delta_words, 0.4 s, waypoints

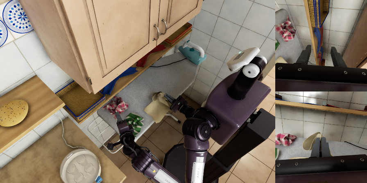R 182 1108 757, -73 -4 68, 67 -20 71, 3. L -114 897 473, -37 26 89, -10 -97 24, 51. Base. Camera 2140, -1 81 58, 100 2 0

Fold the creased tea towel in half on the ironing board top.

R left 20 down 13 near 13 tipaway 6 tipright 4 close 3 L right 0 B500500500
